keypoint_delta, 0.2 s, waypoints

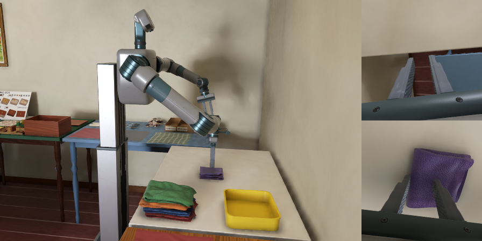R 197 649 1687, -3 97 -23, -10 -24 -97, 48. L 221 461 2156, 23 95 -23, -96 26 9, 30. Base. Camera 1472, 0 22 98, 100 -2 0

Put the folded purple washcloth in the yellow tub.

R500522504501500498501499498 L500500499 B500500500
